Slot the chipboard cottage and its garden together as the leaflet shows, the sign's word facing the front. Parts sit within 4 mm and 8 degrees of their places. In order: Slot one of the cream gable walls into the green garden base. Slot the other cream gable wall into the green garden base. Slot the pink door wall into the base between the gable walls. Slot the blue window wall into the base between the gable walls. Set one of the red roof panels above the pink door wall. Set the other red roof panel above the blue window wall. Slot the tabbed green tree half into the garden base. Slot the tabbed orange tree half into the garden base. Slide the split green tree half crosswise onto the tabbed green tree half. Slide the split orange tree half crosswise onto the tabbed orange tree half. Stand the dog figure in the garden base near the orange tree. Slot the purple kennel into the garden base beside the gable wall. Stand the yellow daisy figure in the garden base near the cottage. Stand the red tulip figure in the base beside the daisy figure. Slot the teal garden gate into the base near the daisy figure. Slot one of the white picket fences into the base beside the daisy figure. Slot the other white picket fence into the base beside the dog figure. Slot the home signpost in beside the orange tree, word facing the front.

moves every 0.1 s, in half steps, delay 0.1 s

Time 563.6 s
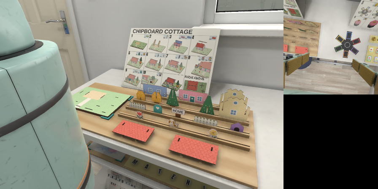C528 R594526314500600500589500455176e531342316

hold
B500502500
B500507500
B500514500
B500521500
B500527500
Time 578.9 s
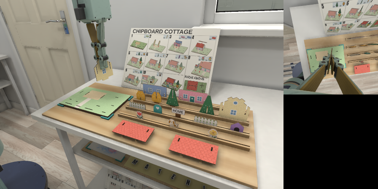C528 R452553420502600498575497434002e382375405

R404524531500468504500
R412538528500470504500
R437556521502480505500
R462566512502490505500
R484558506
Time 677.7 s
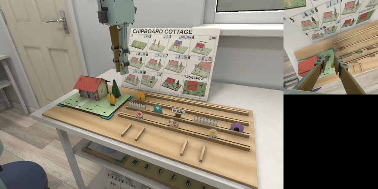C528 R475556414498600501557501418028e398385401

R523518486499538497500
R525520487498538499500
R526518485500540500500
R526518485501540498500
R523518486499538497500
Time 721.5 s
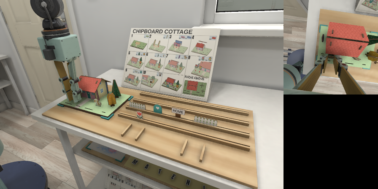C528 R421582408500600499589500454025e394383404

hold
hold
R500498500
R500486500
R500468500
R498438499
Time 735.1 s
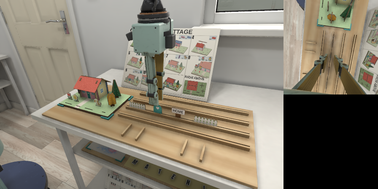C528 R506573381501600499546500589028e421406384

R500538500
R500542500
R500536500
R500522500
R500508500
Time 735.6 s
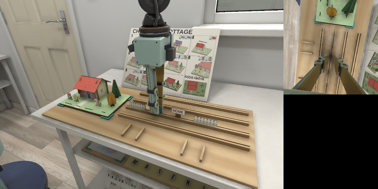C528 R506582381500600499546500589028e425411384

hold
hold
R498498499500500500472
hold
R500500500
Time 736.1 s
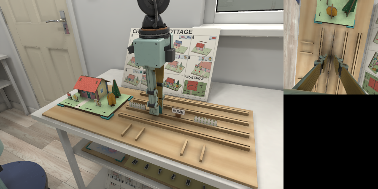C528 R506583381500600499546500589027e426412384

hold
hold
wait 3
R500488500
R498472499
R493446501
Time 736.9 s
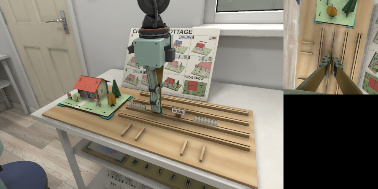C528 R506582381500600499546500589002e425411384

R482430506
R458428512
R431440518
R410458522
R400472525
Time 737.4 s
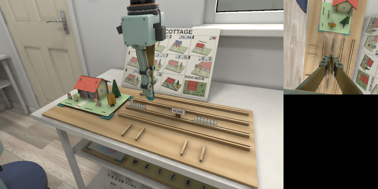C528 R498566384502600499546500589002e413398385

R397484528
R397490528
R396498525
R394500524
R393504526
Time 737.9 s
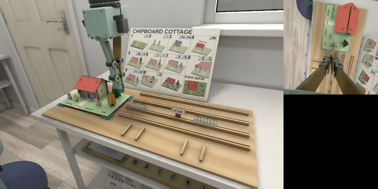C528 R471562390503600499546500589002e397384389

R395506527
R396512525
R397514523
R399522522
R406532521
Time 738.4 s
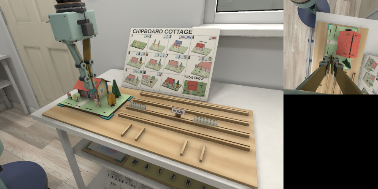C528 R445564397502600499546500589002e385376393

R428546515501498503500
R453554508
R480550502
R495536502
R500518500
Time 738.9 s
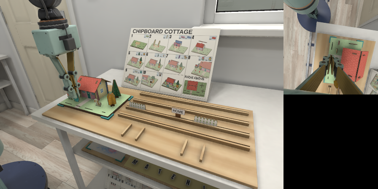C528 R426576401501600499545500589002e389379397

hold
hold
hold
hold
hold
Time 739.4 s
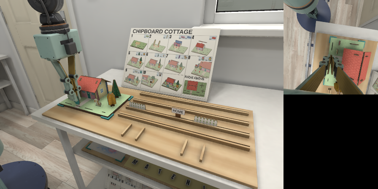C528 R426578401501600499545500589002e391380397

hold
R500510500
R499518502
R500516500
hold
R499500497
R499502497
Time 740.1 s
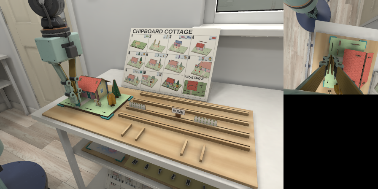C528 R426580401501600499545500589002e394382397

R500504500
R500508500
R500508500
R500508500
hold
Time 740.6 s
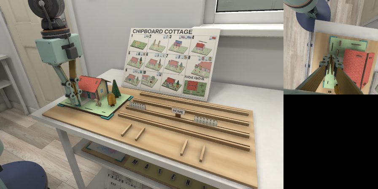C528 R426582401501600500545500589002e395383397

hold
hold
R500502500500500500510
R500502500500500500503
R500496500
R500482500
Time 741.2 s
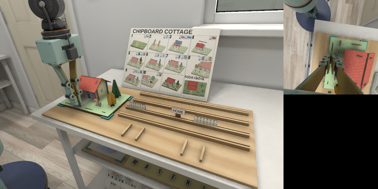C528 R426582401501600499545500589012e396383398

R500460500
R502440501
R514436497500500500520
R539444495
R567462490501500503500
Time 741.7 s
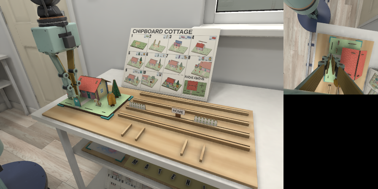C528 R427571400502600499545500589010e385376396

R591478487
R605492484
R608500486
R607508483
R607514483
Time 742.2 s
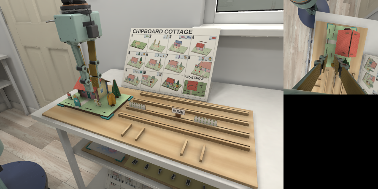C528 R450565397499600500545500589028e390379393

R607520483
R605524484
R599530482
R590536482500502496500
R571534487
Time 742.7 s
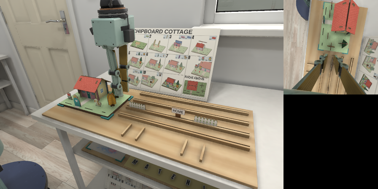C528 R475569393498600500545501589028e407392390

R545530491
R521520496
R508510497
hold
hold
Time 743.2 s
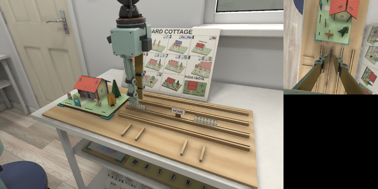C528 R489576391499600500546500589028e415400389

hold
hold
hold
hold
R500508500
R500518500
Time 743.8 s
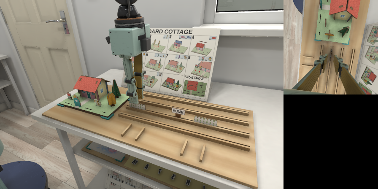C528 R489576390500600500546500589028e414399389

R500528500
R500532500
R500526500
R500516500
hold
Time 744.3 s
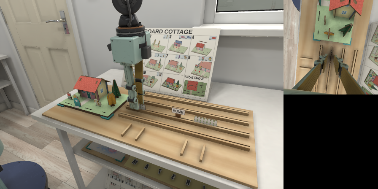C528 R489583390500600500546500589028e418403389

R500502500
hold
R500500500500500500472
hold
hold
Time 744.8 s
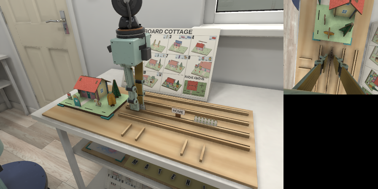C528 R489583390500600500546500589022e418403389

hold
hold
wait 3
R500488500
R499472502
R494444504
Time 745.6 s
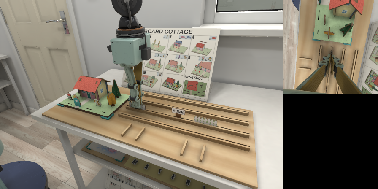C528 R489582390500600500546500589002e418403389

R488426508
R466418514
R443424521
R421440527
R408460528
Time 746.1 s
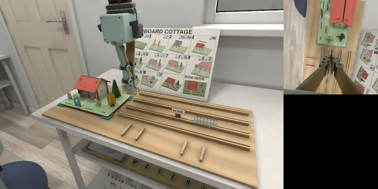C528 R484566393502600500546499589002e404390390

R401480527
R397492528
R396502525
R396510525
R397516523
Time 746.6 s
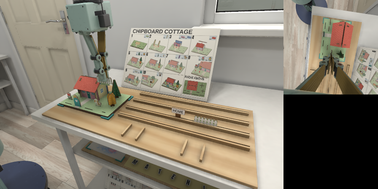C528 R456559401503600500546499589002e387377395

R397520523
R397526521
R400530520500498504500
R402536517
R405538514
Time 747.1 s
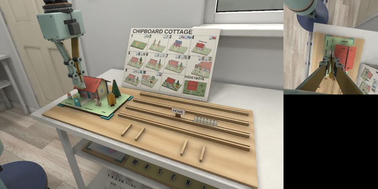C528 R431564406502600500546499589002e379373399

R421538507
R445538501
R484532491
R513526486
R521522487
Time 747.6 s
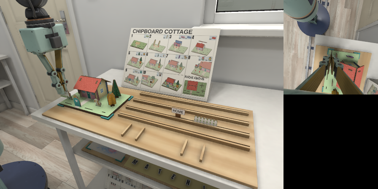C528 R412573408501600500545500589002e382375403

R516520494
R505510498
hold
R500500500
hold
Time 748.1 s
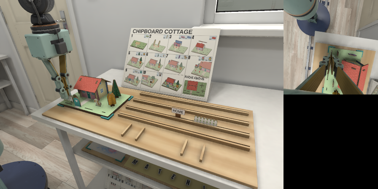C528 R415578406500600500545500589002e388379402

hold
hold
hold
R500510500
R500518500
R500514500
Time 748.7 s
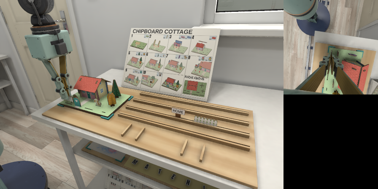C528 R415579406500600500545500589002e389379402

R498504499
R499502497
hold
R500504500
R500508500
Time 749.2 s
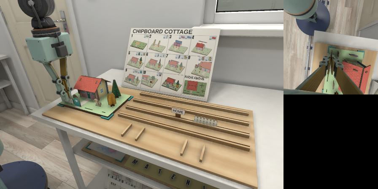C528 R415581406500600500545500589002e391381402

R500510500
R500508500
hold
hold
R500502500500500500510
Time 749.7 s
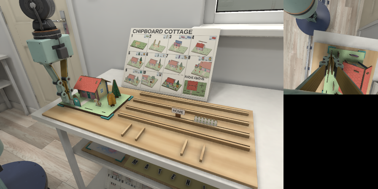C528 R415582406500600500545500589002e393382403

R500502500500500500503
R500500500
R500486500
R500470500500500500513
R499446497
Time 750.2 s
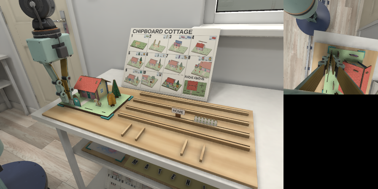C528 R415581406500600500545500589008e392381402

R503428493
R522428483
R550444476
R578466470
R597482467
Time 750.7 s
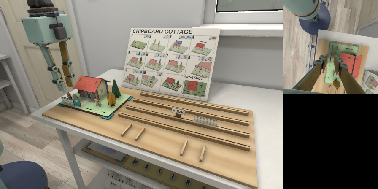C528 R422564402501600500545500589029e376371397

R607496468
R608500466
R607504468
R609508468
R608510470
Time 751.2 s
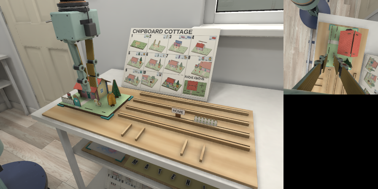C528 R449563394498600501545500589029e387377391

R608512470
R608510470
R608512470
R607514470
R607516470
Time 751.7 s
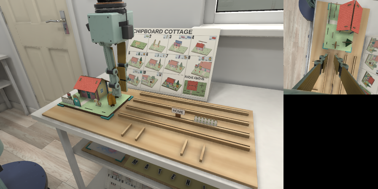C528 R475565387498600500545501589029e403388386

R607516470
R607516468
R607516468
R607516468
R606516467
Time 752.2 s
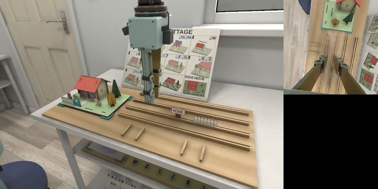C528 R506569377498600500545501589029e418404382

R605518464
R605520462
R603520463
R596520463
R586518463
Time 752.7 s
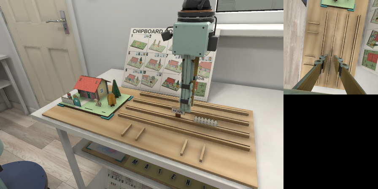C528 R533573368498600500545501589029e434423376

R563516470
R538512482
R517508492
R505504498500502496500
R500500500
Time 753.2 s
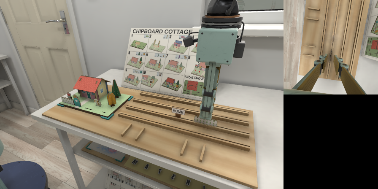C528 R544576362499600500545500589029e441436372

hold
hold
hold
hold
R500508500
R500518500
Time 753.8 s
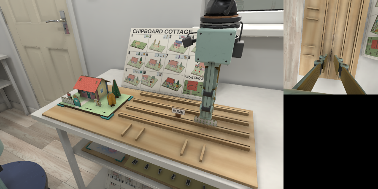C528 R544576362500600500546500589029e441435372

R500530500
R500532500
R500526500
R500516500
hold
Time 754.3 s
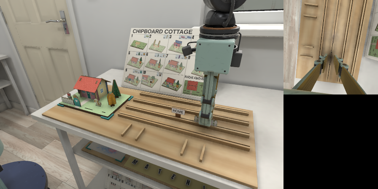C528 R544582362500600500546500589029e443439372

R500502500
R500500500500500500471
hold
hold
hold
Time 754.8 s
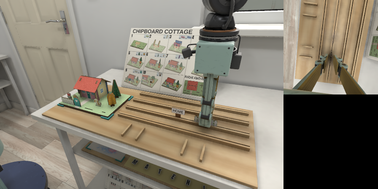C528 R544583362500600500546500589018e443439372

hold
hold
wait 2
R500488500
R497472501
R492446503
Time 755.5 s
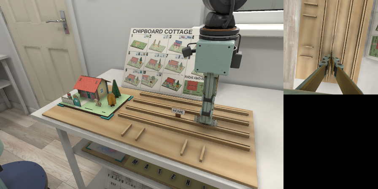C528 R544583362500600500546500589002e443439372

R481430505
R456428512
R429444519
R410464527
R400474529
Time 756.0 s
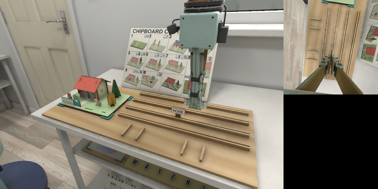C528 R533566365502600500546499589002e433422374

R398484530
R397490532
R397494532
R397494532
R397496532
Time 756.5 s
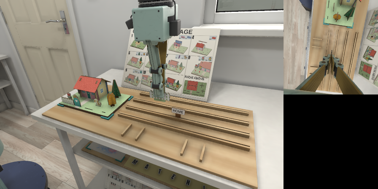C528 R509563373502600500546499589002e417402379

R397498532
R395500531
R395500531
R397502532
R399504533
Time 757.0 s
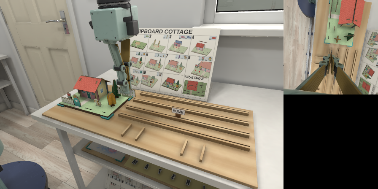C528 R478563382502600500546499589002e402388384

R397510532
R397514532
R400520529
R404530526
R419546522
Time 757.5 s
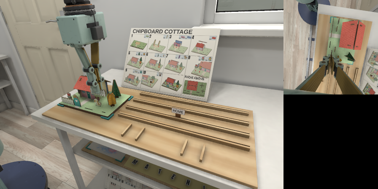C528 R451566390502600500546500589002e391380389

R438556517
R466550509
R488536503
R500518500
hold
